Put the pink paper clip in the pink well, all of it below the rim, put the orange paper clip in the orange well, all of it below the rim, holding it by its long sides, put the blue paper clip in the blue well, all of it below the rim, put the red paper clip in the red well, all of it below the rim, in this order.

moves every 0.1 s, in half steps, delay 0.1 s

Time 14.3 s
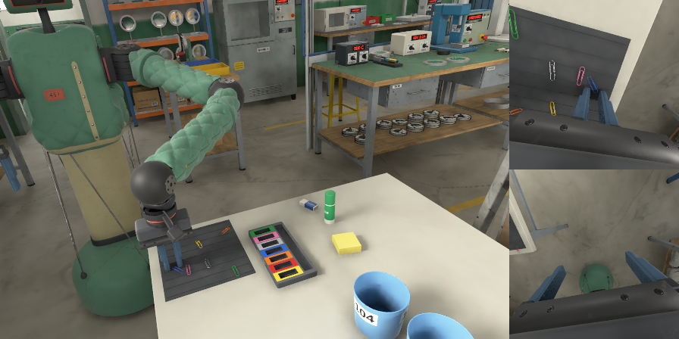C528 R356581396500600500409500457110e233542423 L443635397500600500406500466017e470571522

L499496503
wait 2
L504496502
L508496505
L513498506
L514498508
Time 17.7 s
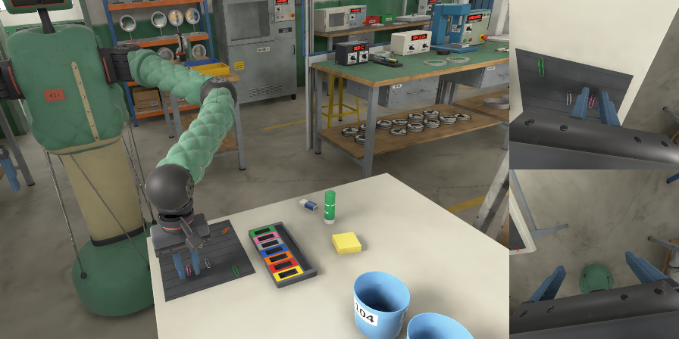C528 R356581396500600500410500457110e233542423 L454633388501600500406501466021e465568515

hold
hold
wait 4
L502498503
hold
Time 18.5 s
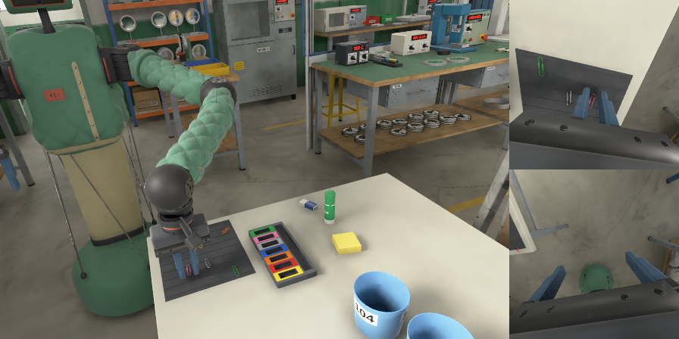C528 R356581396500600500409500457110e233542423 L454633388500600500406501466018e465568515

hold
L499496503
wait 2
L499498503498498501500
L498502501
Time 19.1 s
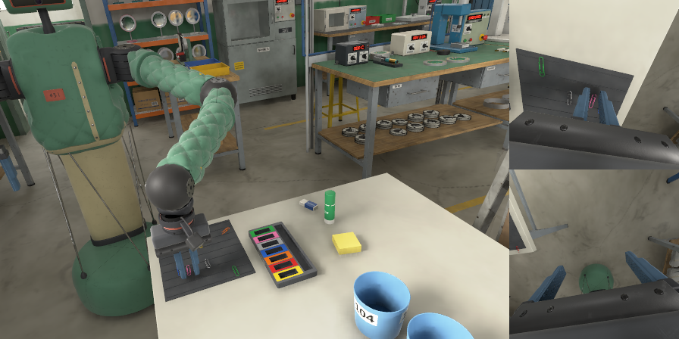C528 R356581396500600500410500457110e233542423 L454633388500600500406500466018e465569515

L499506503
L498508501
L499508503
L499504503
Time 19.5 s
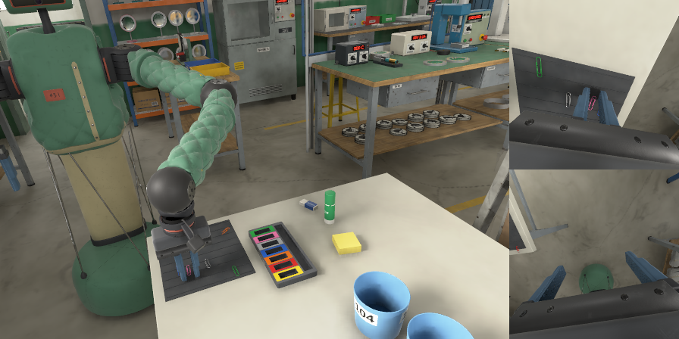C528 R356581396500600500409500457110e233542423 L454635388500600500406500466018e465570515

hold
L499496503
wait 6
L500498504500500500497
hold
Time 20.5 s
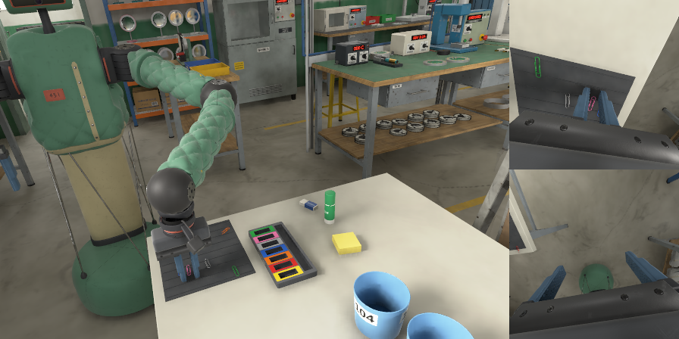C528 R356581396500600500410500457110e233542423 L454635388500600500406500466018e465570515

hold
L499496503500500500497
hold
L499496503500500500497
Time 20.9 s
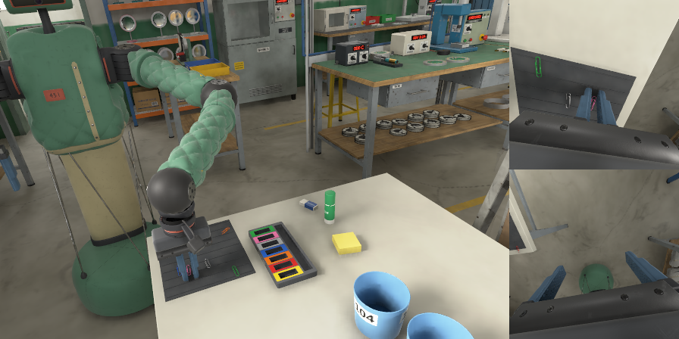C528 R356581396500600500409500457110e233542423 L454635388500600500406500466012e465570516

hold
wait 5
L499490503
L499482503500502500500
L500472504500514500500
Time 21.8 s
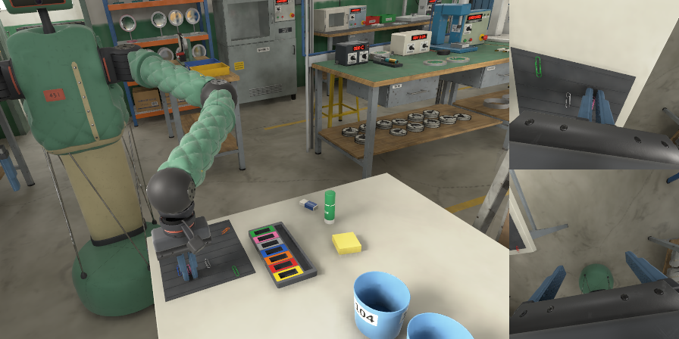C528 R356581396500600500409500457110e233542423 L454634388500600500406500466008e465569516

L506466506500530500500
L521460515500550500500
L540460527500566500500
L563472541500572500500e521492522
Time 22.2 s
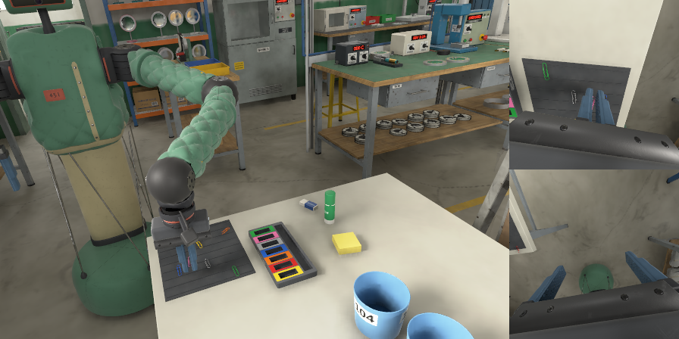C528 R356581396500600500410500457110e233542423 L456629389500600500401500485008e467567517

L576488552501572502500e526496531
L588494559500574500500e531500535
L585496558500574500500e528502539
L583498555500572500500e524504535
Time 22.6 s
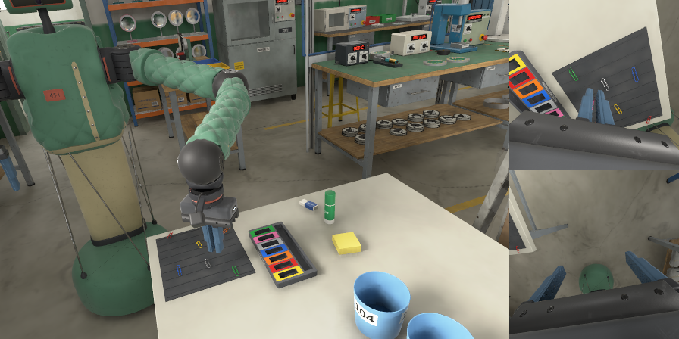C528 R356581396500600500409500457110e233542423 L473625401500600500410500543008e477564530

L579500552500572500500e519508528
L567508544500572500500e512514523
L554518538500572500500e507514515
L531526523500558500500
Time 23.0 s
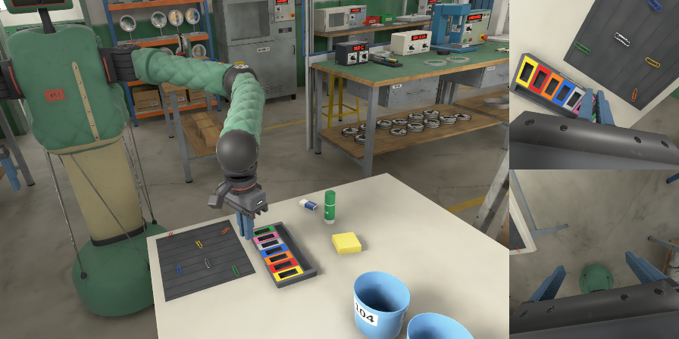C528 R356581396500600500410500457110e233542423 L487626410500600500438500579008e482564537

L513524511500542500500
R496498500 L502516503500524500500
hold
hold
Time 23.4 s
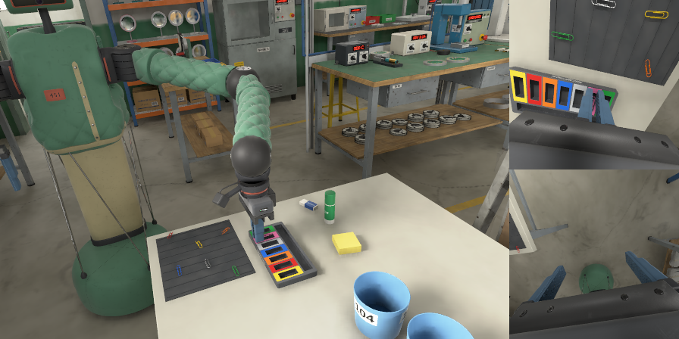C528 R356581396500600500410500457110e233542423 L492632413499600500467500594008e484566540

hold
R499496503
L498496501
L496496500
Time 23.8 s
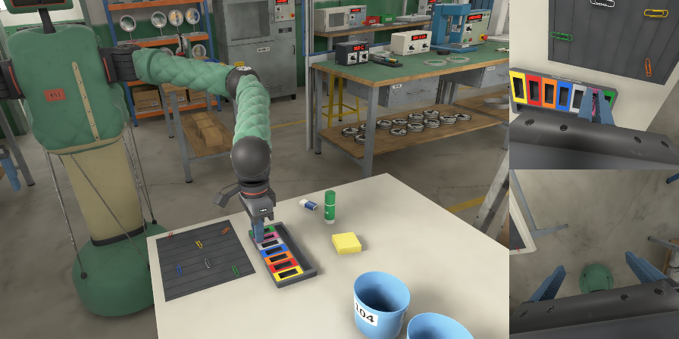C528 R356581397500600500410500457110e233542423 L492632413499600500467500594008e484566540

L494496499
hold
hold
hold
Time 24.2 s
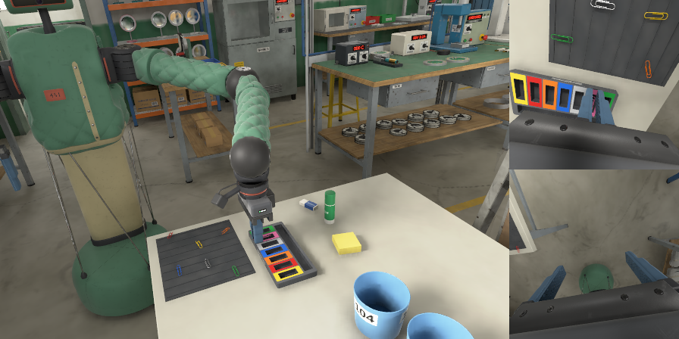C528 R356581396500600500409500457110e233542423 L491632412499600500467500594008e483566540

L499494503500500500497
L500494504
hold
R497498502 L499496503
hold
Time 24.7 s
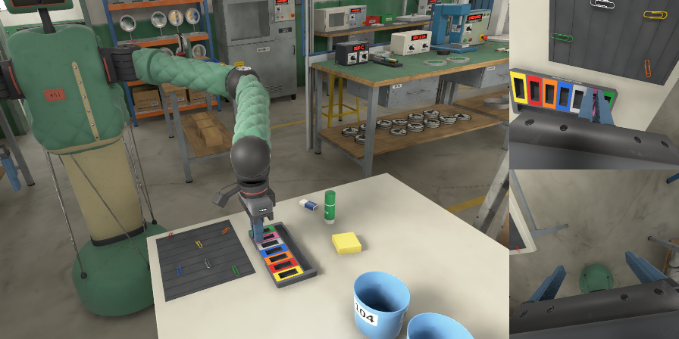C528 R356581397500600500409500457110e233542423 L492631413499600500467500594007e484566540

L498496501499500498507
R498496501
hold
hold
hold
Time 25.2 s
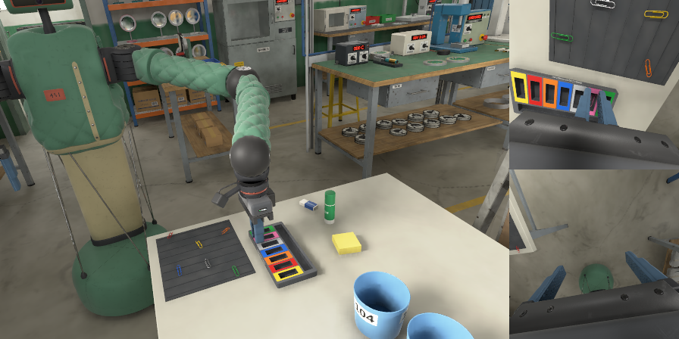C528 R356581396500600500410500457110e233542423 L492631413500600500467500594014e484566540

hold
hold
L499496503
hold
L499496503
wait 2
L494488506500484500523
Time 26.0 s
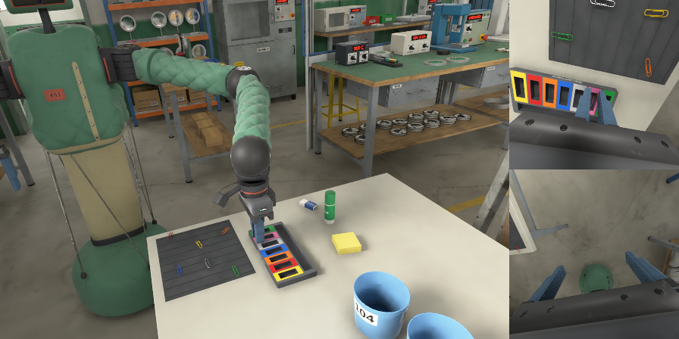C528 R356581396500600500410500457110e233542423 L492631413500600500467500594014e484566540

L487480510501462502500
L477478516500440500500e497502495
L464484525502422499500
L450488533502412499500e505504511
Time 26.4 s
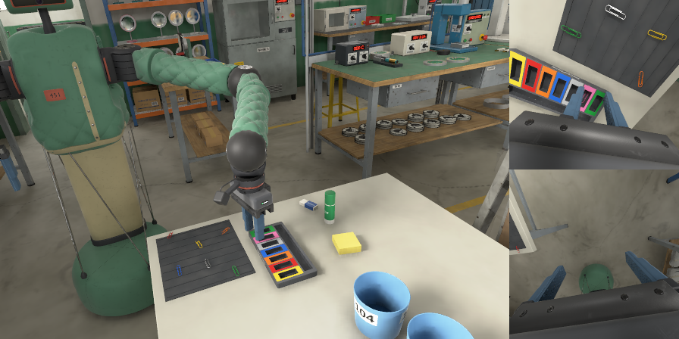C528 R356581396500600500410500457110e233542423 L488628416500600500433500574037e486565544

L443494537501412502500e506510513
L441496541500412500500e507512515
L440502539500412500500e505514511
L448508534500412500500e501516506
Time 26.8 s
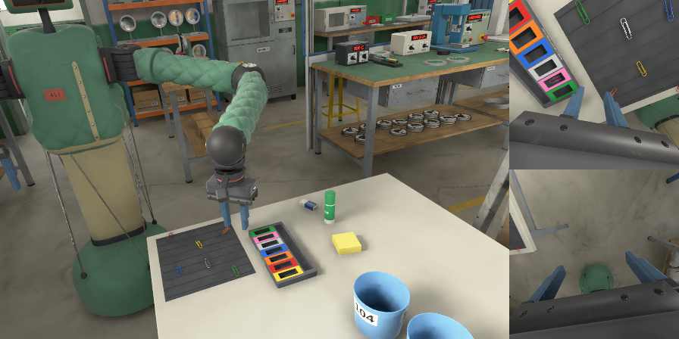C528 R356581396500600500409500457110e233542423 L476628423500600500402500520037e489566550

L460514527501416502500e497522499
L474516516501430502500e494520494
L486518508501448502500
L493510504500472500500
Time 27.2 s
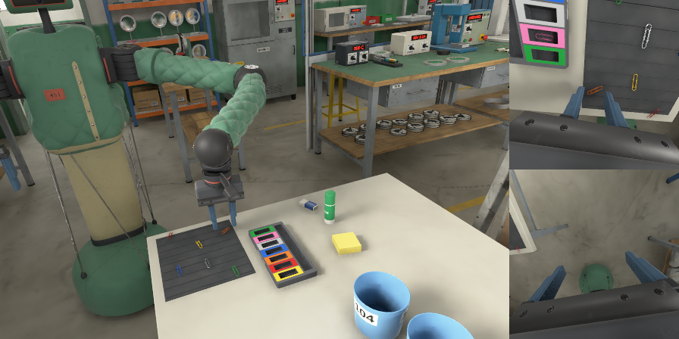C528 R356581396500600500410500457110e233542423 L470632427500600500405500470037e490569552

hold
L499496503
hold
hold
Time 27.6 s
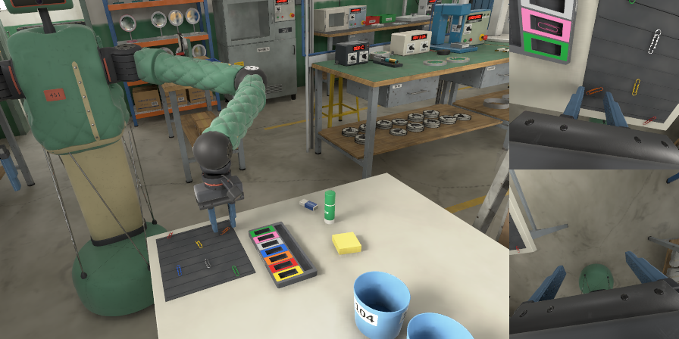C528 R356581396500600500410500457110e233542423 L470633427500600500406500466037e490569553

L498500501
L499502498
L499506498
L498508501
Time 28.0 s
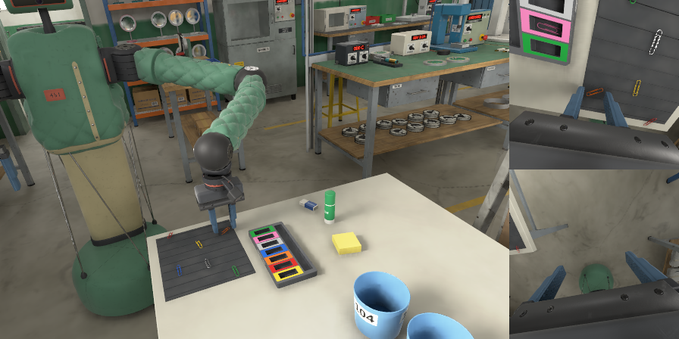C528 R356581396500600500409500457110e233542423 L470634427500600500406500466037e490570552

L498508504
L498504501500498500500
L498502501
L498496501500500500500
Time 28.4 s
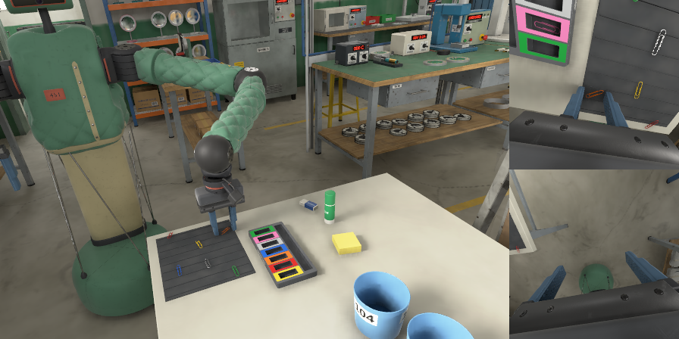C528 R356581397500600500410500457110e233542423 L470635427500600500406500465037e490570552

hold
hold
hold
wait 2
L498498501502500499500
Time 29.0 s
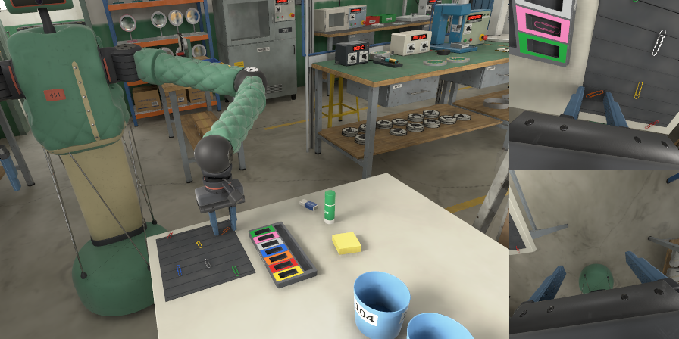C528 R356581396500600500410500457110e233542423 L470635427500600500406500466037e490570552

L501498502501500497500
L504498502
L508498505
L511498507
